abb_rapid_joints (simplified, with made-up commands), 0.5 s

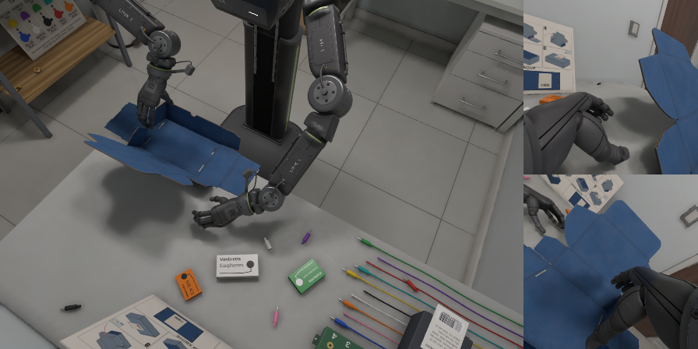R joints 102 26 -118 117 49 -69 104, 488 -41 939, 0 0 -100, 100 3 0, 81, tips 13 -10 103, 18 89 104, 3 90 105, -11 90 102, -23 88 86. L joints 67 40 -109 51 23 37 112, 631 202 840, 1 -81 -59, -97 13 -20, 54, tips 13 -6 104, 17 -73 105, 3 -73 105, -11 -74 102, -23 -72 92. Torso joints 737. Base. Camera 919 529 1740, -44 -23 -86, -51 86 3
T_ROB_R: MoveAbsJ [101.7,25.7,-118.1,117.1,49.0,-68.6,103.9], v10, fine, tool0;
T_ROB_R: g_MoveTo 80.6;
T_ROB_R: Set_thumb [12.8,-10.3,103.3];
T_ROB_R: Set_index [17.7,89.3,103.9];
T_ROB_R: Set_middle [3.3,89.7,105.2];
T_ROB_R: Set_ring [-10.8,89.7,101.9];
T_ROB_R: Set_little [-23.2,87.6,85.9];
T_ROB_L: MoveAbsJ [67.1,39.8,-108.7,51.4,22.6,37.2,111.8], v10, fine, tool0;
T_ROB_L: g_MoveTo 54.5;
T_ROB_L: Set_thumb [12.6,-5.7,104.3];
T_ROB_L: Set_index [17.2,-72.8,105.5];
T_ROB_L: Set_middle [3.2,-72.7,105.0];
T_ROB_L: Set_ring [-10.7,-74.1,101.7];
T_ROB_L: Set_little [-22.7,-72.5,92.4];
Set_torso [736.6];
Set_base [0.0,0.0,0.0];

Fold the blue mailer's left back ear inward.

T_ROB_R: MoveAbsJ [88.4,23.7,-122.6,110.1,34.1,-65.4,109.3], v200, fine, tool0;
T_ROB_R: Set_thumb [12.7,-9.9,103.7];
T_ROB_R: Set_index [17.7,88.9,104.6];
T_ROB_R: Set_ring [-10.8,89.3,101.9];
T_ROB_R: Set_little [-23.3,87.4,85.7];
T_ROB_L: MoveAbsJ [67.4,39.9,-109.2,51.7,23.2,37.2,111.5], v10, fine, tool0;
T_ROB_L: g_MoveTo 54.7;
T_ROB_L: Set_thumb [12.7,-6.5,104.5];
T_ROB_L: Set_index [17.2,-73.0,105.5];
T_ROB_L: Set_middle [3.3,-72.5,105.1];
T_ROB_L: Set_ring [-10.6,-74.3,101.7];
T_ROB_L: Set_little [-23.3,-75.5,91.5];
Set_base [-0.1,0.0,0.0];
